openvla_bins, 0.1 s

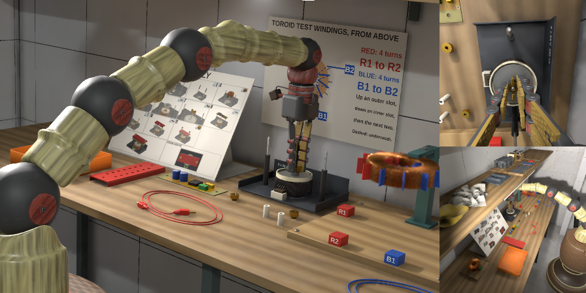R 190 44 1852, -6 97 25, 65 -15 74, 15. Base. Camera 585, 6 -97 -25

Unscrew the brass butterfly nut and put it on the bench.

128 128 128 130 90 118 16 128 128 128
